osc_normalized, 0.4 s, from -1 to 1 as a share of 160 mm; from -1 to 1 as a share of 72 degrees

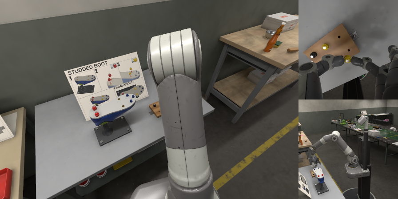R 566 -153 68, 0 0 -100, -36 -93 -1, 15, tips 0 -21 157, 30 106 171, 0 17 160, -30 105 171. Base. Head -14 46. Camera 19 137 693, 68 -17 -72, -24 -97 0

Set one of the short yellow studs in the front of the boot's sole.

[-0.024, 0.238, 0.556, -0.003, 0.002, -0.011, 1.00, 0.000, 0.000, 0.000, 0.000, 0.016, -0.007, 0.000, 0.000, 0.000, 0.000, 0.000, 0.000, 0.000, 0.000, 0.000, 0.000, 0.000]
